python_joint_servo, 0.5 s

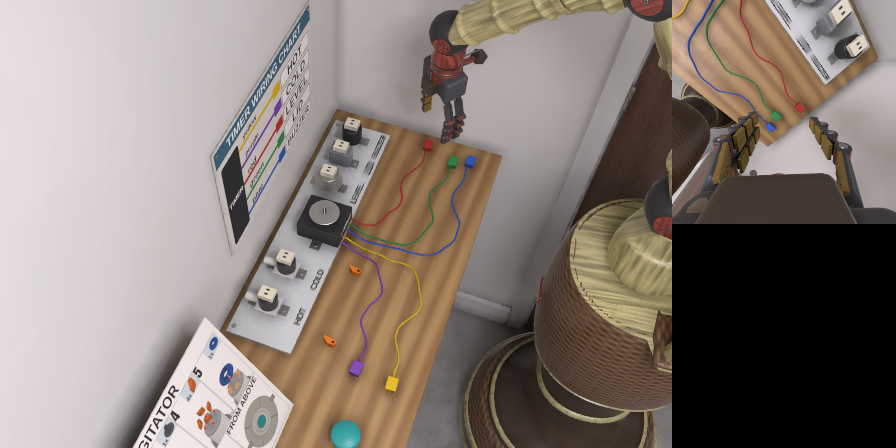R joints 23 7 26 101 -10 43 -61, 502 -233 177, 0 -13 -99, 71 -70 9, 81. Torso joints 200. Camera 416 908 1385, 15 -55 -82, -96 -27 0
arm.servo_j([0.398, 0.129, 0.455, 1.771, -0.176, 0.743, -1.061])
arm.gripper.move(0.081)
torso.move(0.200)

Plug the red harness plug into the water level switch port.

arm.servo_j([0.420, 0.276, 0.506, 1.707, -0.388, 0.591, -1.477])
arm.gripper.move(0.038)
